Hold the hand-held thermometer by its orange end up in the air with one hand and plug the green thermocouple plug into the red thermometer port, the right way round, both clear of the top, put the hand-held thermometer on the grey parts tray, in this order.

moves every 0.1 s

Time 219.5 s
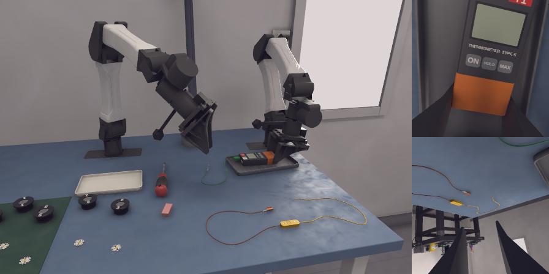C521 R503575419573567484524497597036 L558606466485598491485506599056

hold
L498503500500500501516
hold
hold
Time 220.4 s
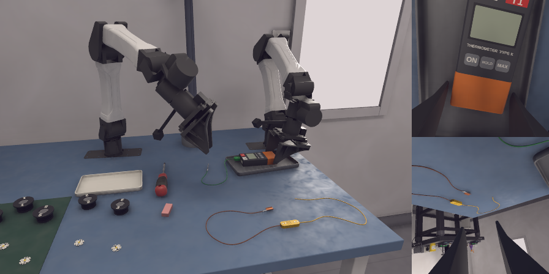C521 R503575419573567484524497597036 L558604466485598492485506599072

L500454495
L500450498497499500500
L499452501499499501500
L498460501501500501500
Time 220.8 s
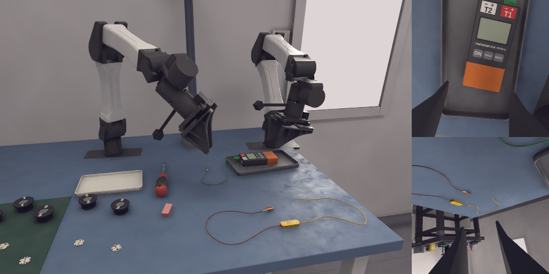C521 R503575419573567484524497597036 L558589465485598489485508599072

L499471501502500501500
hold
hold
L499496499
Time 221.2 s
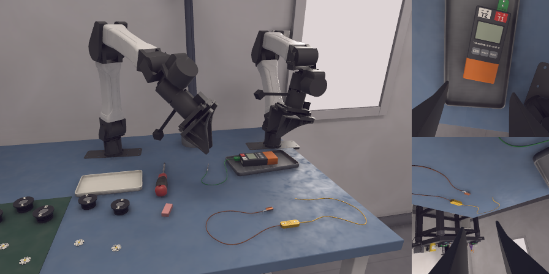C521 R503575419573567484524497597036 L558583466485598491485506599072

hold
L500497498
hold
hold
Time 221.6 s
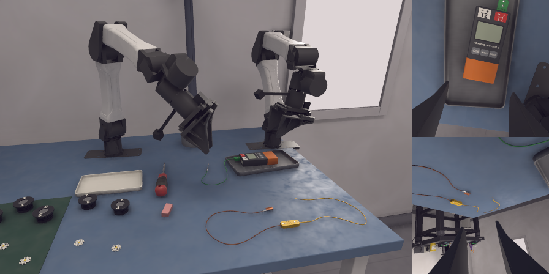C521 R503575419573567484524497597036 L558582466484598491486506599072

hold
hold
hold
